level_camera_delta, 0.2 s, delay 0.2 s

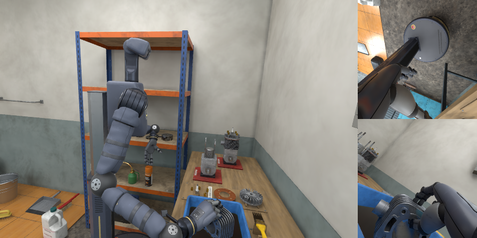R 169 498 619, 68 57 47, 47 -82 33, 34, tips 16 24 124, 24 72 125, 6 74 126, -10 41 64, -21 39 58. L -134 483 1114, 42 40 -81, 60 -80 -9, 96, tips 15 12 123, 21 -106 124, 4 -106 125, -13 -107 122, -28 -104 102. Base. Camera 602, 1 18 98, 100 -5 0

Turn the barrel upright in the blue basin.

R499500499499500501480t504540483i497475492m499473489r500500497l500500496 L500500500 B500500500
